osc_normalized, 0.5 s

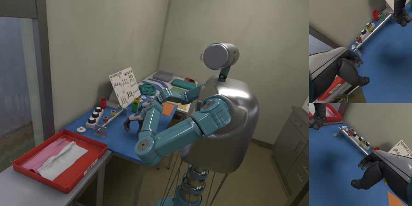R 434 -134 113, 2 0 -100, 100 0 2, 48, tips 15 15 124, 21 78 125, 4 78 125. L 434 64 112, 2 0 -100, -100 0 -2, 47, tips 15 -16 124, 21 -78 126, 4 -78 125. Base. Camera 129 916 724, 22 -88 -41, -93 -31 17

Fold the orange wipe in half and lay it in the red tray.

[0.000, 0.000, 0.000, 0.000, 0.000, 0.000, 0.00, 0.000, 0.000, 0.000, 0.000, 0.000, 0.000, 0.000, 0.000, 0.000, 0.002, -0.003, 0.003, 0.000, 0.000, 0.000, 0.01, 0.000, 0.000, 0.000, 0.000, 0.000, 0.000, 0.000, 0.000, 0.000, -0.007, -0.181, -0.002]
